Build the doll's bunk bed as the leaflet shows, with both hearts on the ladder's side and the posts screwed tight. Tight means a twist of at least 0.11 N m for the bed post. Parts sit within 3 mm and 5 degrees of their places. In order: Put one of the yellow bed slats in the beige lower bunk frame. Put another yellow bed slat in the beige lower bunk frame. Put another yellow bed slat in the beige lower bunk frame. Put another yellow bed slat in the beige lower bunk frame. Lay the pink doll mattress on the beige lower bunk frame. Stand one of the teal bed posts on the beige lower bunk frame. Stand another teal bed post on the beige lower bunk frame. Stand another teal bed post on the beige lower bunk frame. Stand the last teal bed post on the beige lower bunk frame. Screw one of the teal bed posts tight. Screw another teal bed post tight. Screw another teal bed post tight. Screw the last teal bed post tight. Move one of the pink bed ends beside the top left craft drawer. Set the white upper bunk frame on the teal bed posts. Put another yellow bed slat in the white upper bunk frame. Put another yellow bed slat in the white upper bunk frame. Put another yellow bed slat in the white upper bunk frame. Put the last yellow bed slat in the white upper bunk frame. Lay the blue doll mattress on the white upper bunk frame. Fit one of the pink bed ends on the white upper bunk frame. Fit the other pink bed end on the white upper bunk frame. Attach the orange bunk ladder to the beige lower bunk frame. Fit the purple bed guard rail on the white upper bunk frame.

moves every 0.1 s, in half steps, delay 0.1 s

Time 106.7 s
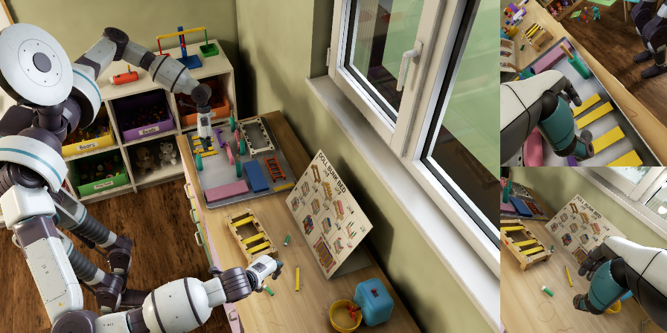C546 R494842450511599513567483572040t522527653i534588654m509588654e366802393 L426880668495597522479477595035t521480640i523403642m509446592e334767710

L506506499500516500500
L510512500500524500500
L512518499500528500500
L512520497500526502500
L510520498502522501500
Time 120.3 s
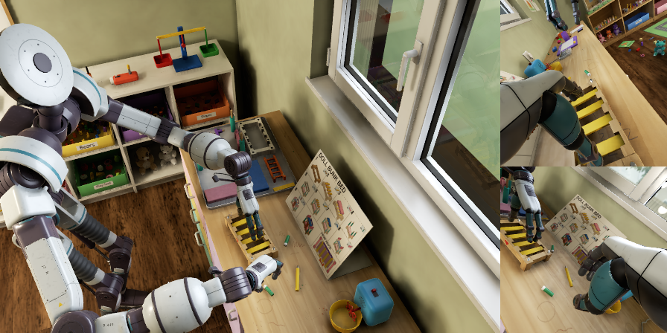C546 R494842450511599513567483572040t522527653i534588654m509588654e366802393 L479873537499600490455508589119t522513652i533370654m509370654e388836640

L473478575504506499500t500489501i500508501m500510500
L464480589504508499500t499489500i500510500m500511500
L459486601504508501500t499489500i500510500m500511500
L456492605504508501500t500496500i500510500m500511500
L456500607504508501500t500496500i500504500m500505500
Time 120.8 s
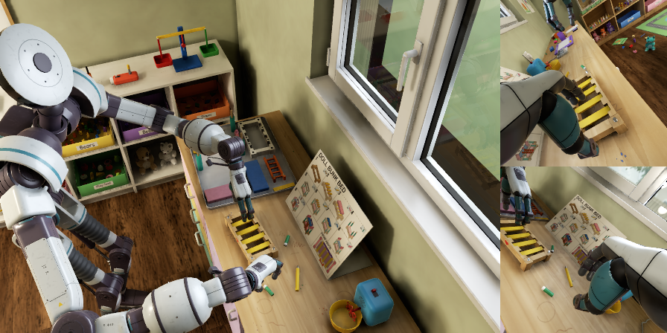C546 R494842450511599513567483572040t522527653i534588654m509588654e366802393 L470868557500600494460505591092t521496653i533384655m509384654e381832655

L454508606504508501500t500497500i500504500m500505500
L454516606504508501500t500499500i500499500m500501500
L455520604504508501500t500497500i500501500m500502500
L460524596504508501500t500499500m500501500
L465524585504506501500t500501500i500499500m500501500
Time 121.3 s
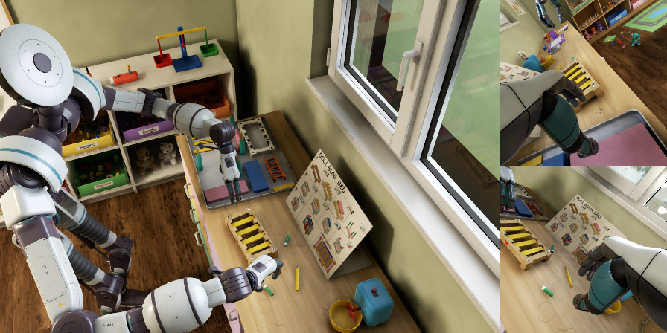C546 R494842450511599513567483572040t522527653i534588654m509588654e366802393 L459871583500600498466502594084t521494653i533388655m509390654e366823675

L474520564504504501500t500496500i500501500m500503500
L484514543t500499500i501500500m500501500
L493506520t500501500i500499500
Lt500501500i500503500
L500500500500502500500
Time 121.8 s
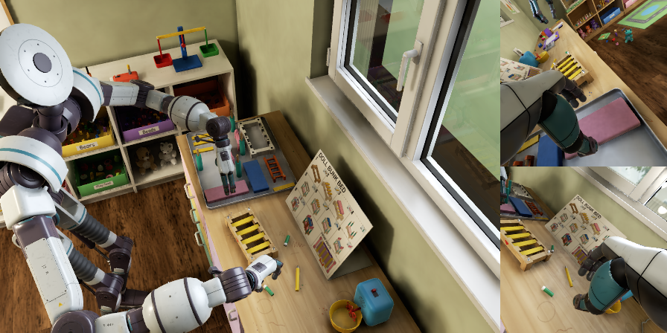C546 R494842450511599513567483572040t522527653i534588654m509588654e366802393 L454874595500600500468500595082t521493653i534388655m509392654e357817684

hold
hold
hold
L500518500
L498538500500500502500
L496552501
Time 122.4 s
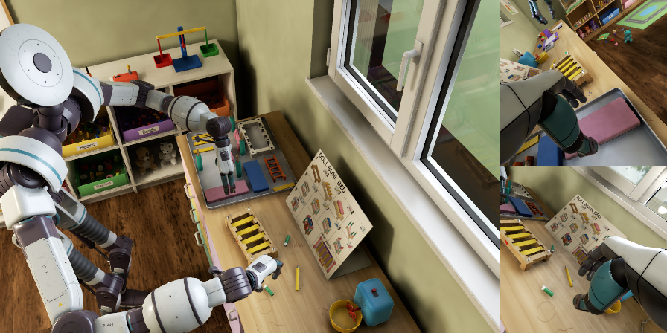C546 R494842450511599513567483572040t522527653i534588654m509588654e366802393 L454875595500600500469500595081t521493653i533391655m509392654e357817684

L499546502
L498536500
L498522500
L498510500500500500500
L500504500
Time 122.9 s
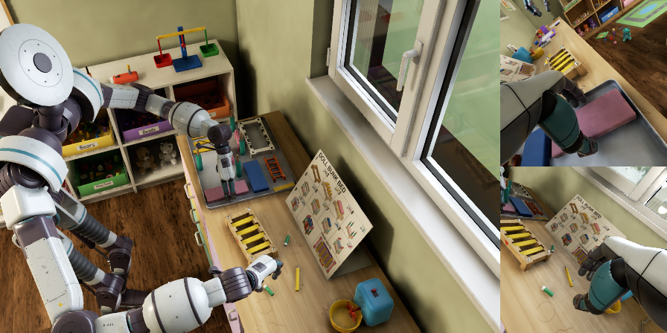C546 R494842450511599513567483572040t522527653i534588654m509588654e366802393 L454885596499600500469500595081t521493653i533391655m509392654e356821681

hold
hold
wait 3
L500498502
hold
hold
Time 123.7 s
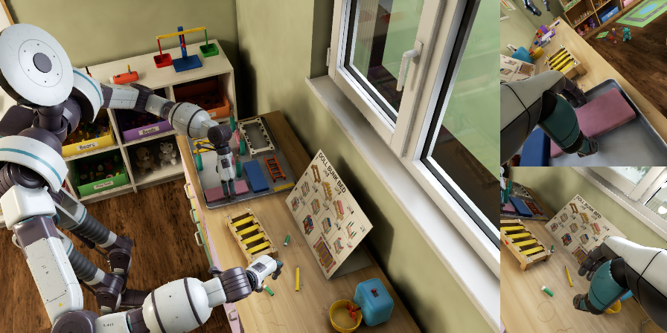C546 R494842450511599513567483572040t522527653i534588654m509588654e366802393 L454885596499600500469500595081t521493653i533391655m509392654e356821681

hold
Lt500499500m500502500
Lt500496500i500504500m500505500
hold
Lt500496500i500504500m500505500
Lt500496500i500504500m500505500
Lt500501500i500504500m500501500
Li500504500m500499500
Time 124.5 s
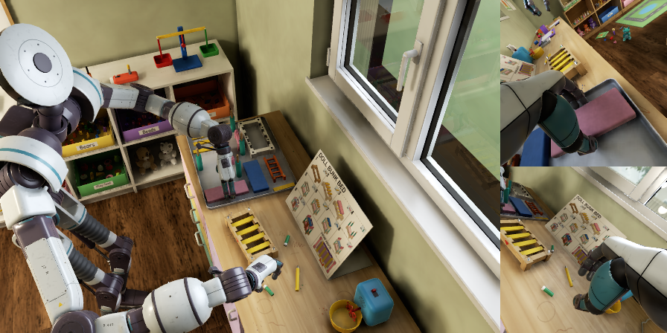C546 R494842450511599513567483572040t522527653i534588654m509588654e366802393 L454885596499600500469500595072t521489653i533397655m509397655e356821681

Lt500499500i500499500m500501500
Lt500490500i500502500m500504500
Lt501483499i500505499m500508499
L500498500t501480498i499509499m500510498
L501484498500498500500i499509499
L502468493500496500500t501481498i499511499m500512498
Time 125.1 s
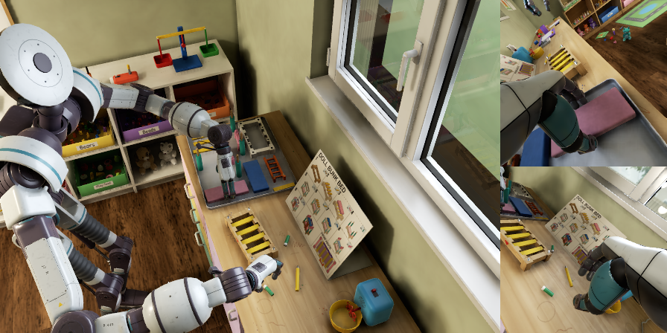C546 R494842450511599513567483572040t522527653i534588654m509588654e366802393 L454885596499600500469500595069t522487653i533398654m509398654e356821681

L507454480500486500500
L514450464500472500500
L523450443500456500500t500480498m499511498
L530452429500446500500
L535458417500438500500
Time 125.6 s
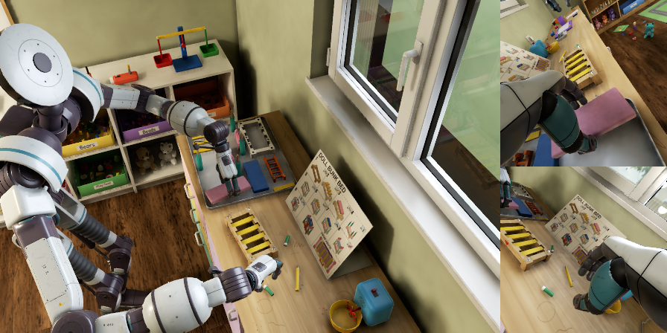C546 R494842450511599513567483572040t522527653i534588654m509588654e366802393 L457874587499600500448499586068t522488653i533399654m509399654e358821680

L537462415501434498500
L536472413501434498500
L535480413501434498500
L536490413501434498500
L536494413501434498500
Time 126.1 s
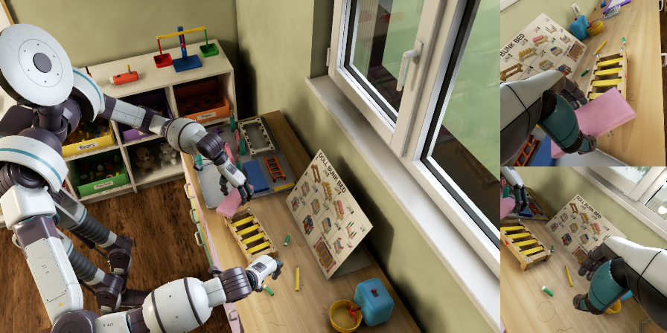C546 R494842450511599513567483572040t522527653i534588654m509588654e366802393 L466867567499600500411499545068t521488653i533399654m509399654e365837660

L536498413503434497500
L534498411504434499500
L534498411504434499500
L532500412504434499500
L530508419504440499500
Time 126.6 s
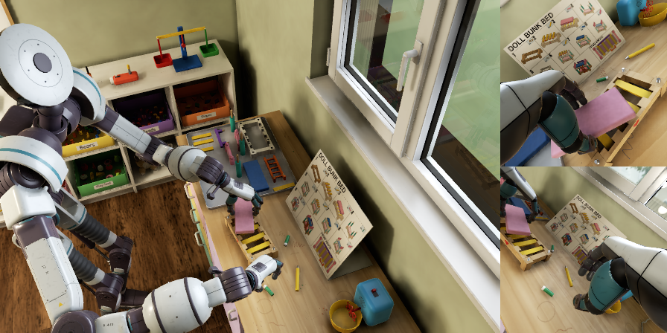C546 R494842450511599513567483572040t522527653i534588654m509588654e366802393 L475867545499600500401499490068t521488653i533399654m509399654e374851624

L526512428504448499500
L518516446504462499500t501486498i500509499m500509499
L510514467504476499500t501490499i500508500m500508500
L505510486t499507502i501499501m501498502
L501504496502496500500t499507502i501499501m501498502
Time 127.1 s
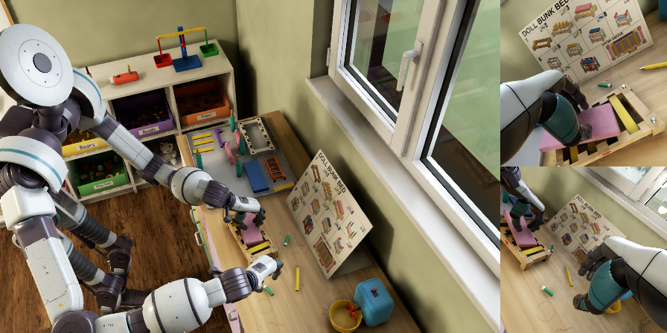C546 R494842449511599513567483572040t522527653i534588654m509588654e366802393 L480869532499600501410500456027t523462651i533414653m508415652e379853597

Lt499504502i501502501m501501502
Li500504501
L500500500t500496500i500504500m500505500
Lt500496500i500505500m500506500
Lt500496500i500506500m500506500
